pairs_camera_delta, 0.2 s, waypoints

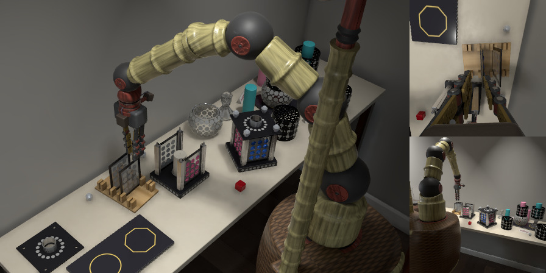R -225 43 1626, -4 76 65, -82 -40 42, 24. Base. Camera 2056, 5 -76 -65

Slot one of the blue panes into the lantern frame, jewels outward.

position x=-14 y=+14 z=+9 rotation rx=-0.4 ry=+0.2 rz=+0.8 | base forward=+1 left=+0 turn_left=+0.0
